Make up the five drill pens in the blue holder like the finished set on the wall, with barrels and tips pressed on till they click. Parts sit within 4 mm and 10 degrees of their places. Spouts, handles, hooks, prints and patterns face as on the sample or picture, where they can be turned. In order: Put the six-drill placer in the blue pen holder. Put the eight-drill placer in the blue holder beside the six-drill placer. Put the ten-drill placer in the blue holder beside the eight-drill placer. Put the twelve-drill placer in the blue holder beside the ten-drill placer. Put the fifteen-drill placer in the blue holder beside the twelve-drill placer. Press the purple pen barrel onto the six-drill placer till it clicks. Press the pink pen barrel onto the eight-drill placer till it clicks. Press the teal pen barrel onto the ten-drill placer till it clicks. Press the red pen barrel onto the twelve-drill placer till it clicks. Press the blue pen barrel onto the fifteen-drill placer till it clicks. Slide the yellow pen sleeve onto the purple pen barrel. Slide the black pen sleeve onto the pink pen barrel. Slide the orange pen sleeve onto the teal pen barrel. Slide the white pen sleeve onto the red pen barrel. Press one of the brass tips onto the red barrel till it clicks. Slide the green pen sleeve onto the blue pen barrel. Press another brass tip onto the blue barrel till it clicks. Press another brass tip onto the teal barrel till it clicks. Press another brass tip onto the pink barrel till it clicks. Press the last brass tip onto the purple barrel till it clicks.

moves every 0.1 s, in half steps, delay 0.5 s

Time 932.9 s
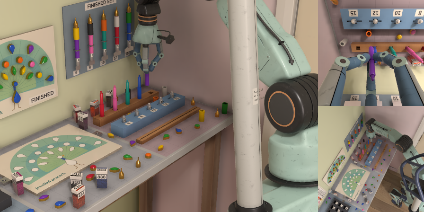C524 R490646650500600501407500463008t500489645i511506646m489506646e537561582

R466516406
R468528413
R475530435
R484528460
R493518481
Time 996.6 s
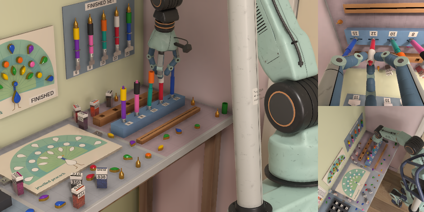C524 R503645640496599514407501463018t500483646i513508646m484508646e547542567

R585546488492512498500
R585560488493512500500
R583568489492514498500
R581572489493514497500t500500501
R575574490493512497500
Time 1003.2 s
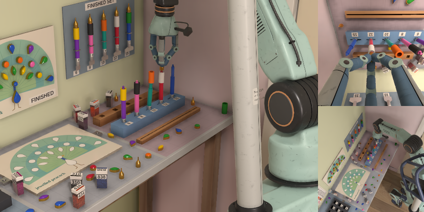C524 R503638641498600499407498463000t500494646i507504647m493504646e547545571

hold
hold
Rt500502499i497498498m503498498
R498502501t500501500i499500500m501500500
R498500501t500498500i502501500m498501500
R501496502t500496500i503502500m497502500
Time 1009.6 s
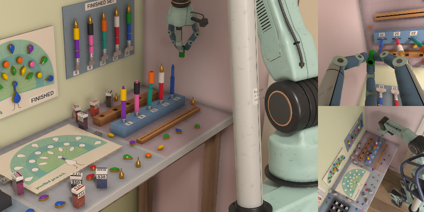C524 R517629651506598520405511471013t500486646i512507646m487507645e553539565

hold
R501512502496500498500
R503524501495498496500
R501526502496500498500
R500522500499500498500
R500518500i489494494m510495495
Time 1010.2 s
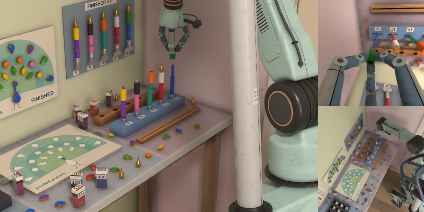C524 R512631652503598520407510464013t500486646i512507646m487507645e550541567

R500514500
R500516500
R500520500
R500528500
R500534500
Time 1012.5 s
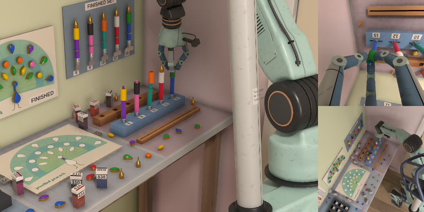C524 R512646652505598517408511463016t500484646i514507647m485509646e547546573

R548558505497530502500i501501500m499501501
R541582505497532502500t500499500
R528592510498530501500
R517594515498528501500
R507574515498522501500
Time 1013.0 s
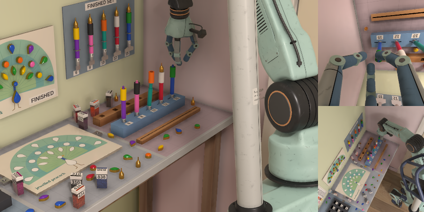C524 R519639652505599515404509474021t500482646i516509646m484509646e551543571

R505552511498514501500
R503526505500506500500
R500508500
hold
hold
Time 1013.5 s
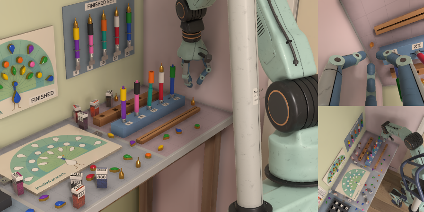C524 R529661654507599511400507502024t500480646i517510646m483510647e551550580

hold
hold
R500510500
R500522500
R500526500
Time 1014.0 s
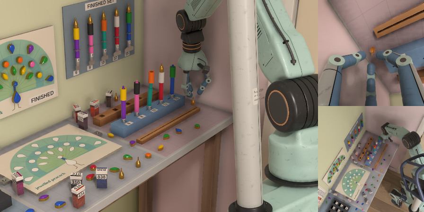C524 R530668655507599510401507509024t500480646i517510646m483510647e550554584

R500522500
R502514499
hold
hold
hold
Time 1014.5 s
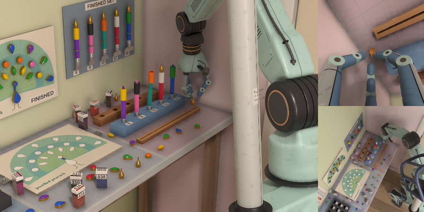C524 R530670655507599509401507509024t500480646i517510646m483510647e549555584

Rt500505500i496498500m504497500
hold
R498500501t500505500i496498500m505497500
Rt500505500i496497500m505497500
Rt500505500i496497500m505497500
Rt500505500i496497500m505497500
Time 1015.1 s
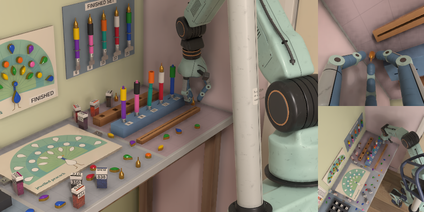C524 R530674655507599510401507509024t500480646i517510646m483510647e549557585

Rt500505500i495498500m505497500
Rt500505500i495498500m505497500
Rt500505500i495498500
Rt500501499i498499499m503498498
R500500500t500504497i494496496m507496495
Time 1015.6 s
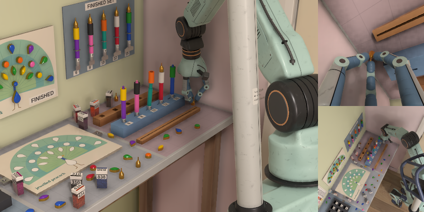C524 R530673655507599510401507509009t500488647i512507647m489506647e549557586

hold
R500486500m506497496
R499462498500498500500
R497438495498494501500m505498497
R492420491497488499500
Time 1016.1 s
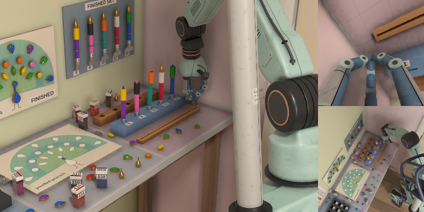C524 R530673655507599510401507509000t500493647i508505648m493504648e549557586

R488408489496484500500
R491406489496482500500
R491406494496480500500
R490406499497478502500
R479414501497476502500
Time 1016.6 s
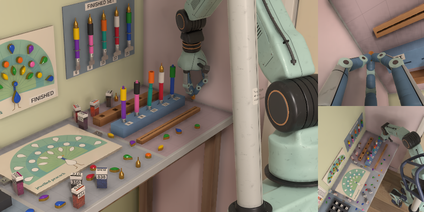C524 R529666655507599509400506506000t500493646i508504647m494503646e550553582

R463428498495474503500
R450452496494476502500
R447478496496480500500
R454504499498482501500
R467520500499484503500
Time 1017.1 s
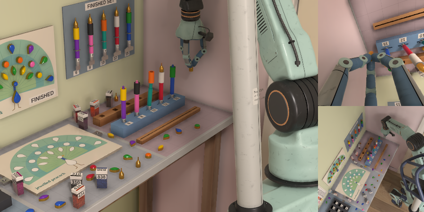C524 R526640653505600507401505488000t500493646i508504647m494503646e553544573

R482522502499490503500
R494512502
hold
hold
R501510502495500503500
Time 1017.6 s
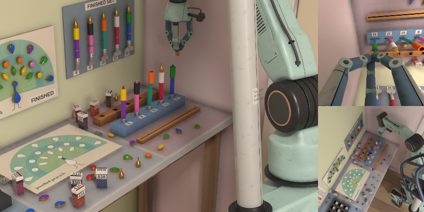C524 R514629652502600505406503467000t500493646i508504647m494503646e550545573

R501520502490500506500
R502520503
R501514502
R499512498
R499512498
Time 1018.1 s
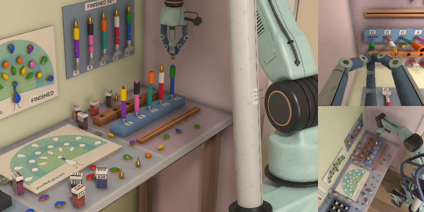C524 R512632652501600504407502463000t500493646i508504647m494503646e549546574

R500518500
R500526500
R500524500
hold
R500508500
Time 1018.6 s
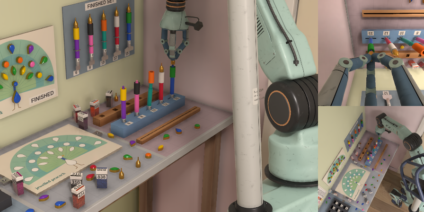C524 R512637653498600500407498463000t500493646i508504647m494503646e549549577

R500504500
R500502500
hold
hold
Rt500503499i496498498m505498498
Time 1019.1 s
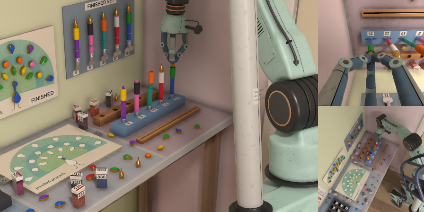C524 R512639653498600501407498463000t500493646i508504646m494503646e549549578

R500502500t500501499i499499499m502499499
R500500500t500499500i501501500m499501500
R500496500t500497500i503502500m497502500
R496482500500504500500t500495500i504502500m495503500
R487466501501508502500t500489500i509505500m490506500
R466464503502516503500i507504500
R447472506503526505500
R432490508503532505500
R427508509503534505500
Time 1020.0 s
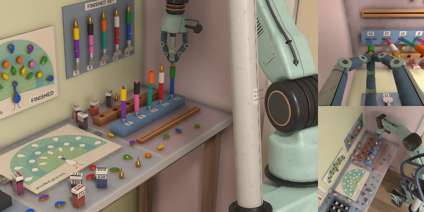C524 R512638653498600500407498463002t500491646i509505647m493504646e549549577

R432526508503534508500
R441538507504532509500
R446548509504534509500
R452550510504534509500
R456552509504534509500
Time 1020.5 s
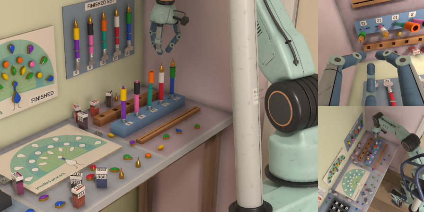C524 R501631654495600503402496481023t500481646i517510646m483509646e545551578

R460552509501532509500
R463550509501532509500
R463550509502532511500
R465550508502534511500
R465550508502534511500
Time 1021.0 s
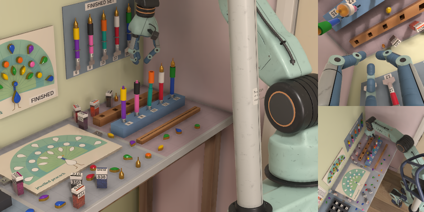C524 R484642656490599508402489513023t500481646i517510646m483510646e538559581

R467548507500532512500
R471544507500528512500
R478534507501522509500
R486524504500516504500
R494512502499508503500
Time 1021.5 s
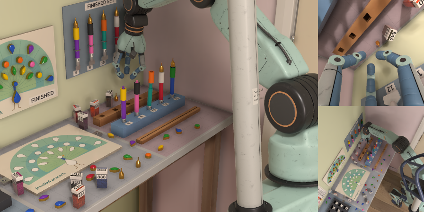C524 R474656659484598513412480544023t500480646i517510646m483510646e532567584

R499504498
hold
hold
R498514501
R495528503
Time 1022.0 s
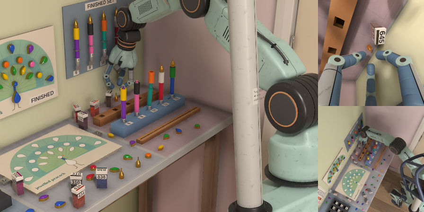C524 R466667661480596518427474563023t500480646i517510646m483510646e528573586

R495530503
R495524503
R497512502
hold
hold
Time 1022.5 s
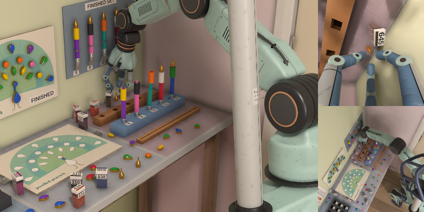C524 R466668661480596518428473564023t500480646i517510646m483510646e528574586

Rt500504500i496498500m504498500
hold
Rt500504500i496498500m504498500
R502500499t500504500i496498500m504498500
Rt500504500i496498500m504498500
Rt500504500i496497500m504498500
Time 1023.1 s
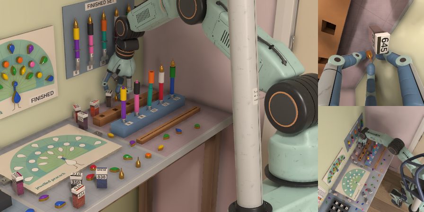C524 R465673661480596518428473564023t500480646i517510646m483510646e527578587

Rt500504500i495497500m504497500
Rt500504500i495497500m504497500
Rt500504500i495497500m505497500
Rt500504501i496498500m505497500
Rt500501500i498499499m502499499
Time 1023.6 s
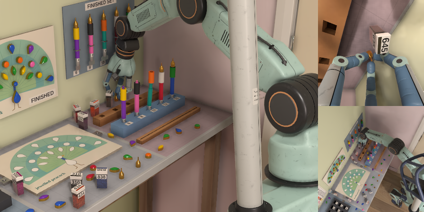C524 R465673661480596518428473564011t500487646i512507647m488507647e527577587

Rt500503498i494497496m506497496
R500498500t500503497i493496495m507496495
R505474497502496499500m506497496
R513448491501488497500t500504498i494497497
R528434484498478494500
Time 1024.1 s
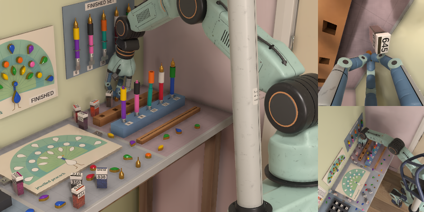C524 R465673661480596518428473564000t500492647i507504648m492504648e527577587

R539428482499468491500i495498497
R545432481499464491500
R548438479499464491500
R549440476499462491500
R547440472498462489500
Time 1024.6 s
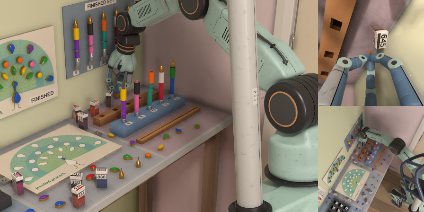C524 R467668660480596517425474561000t500492646i506503647m493503647e528573586

R542442469496464491500
R535444466497464492500
R528446463498462494500
R525448458496462493500
R525454453496462493500
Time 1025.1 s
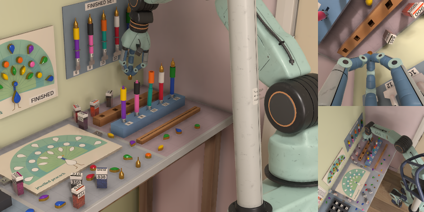C524 R479650654483598511407480532000t500492646i506503646m493503646e537559580

R525466450497464495500
R522484445495464496500
R516500444495466496500
R508510457497472495500
R500516474498482497500
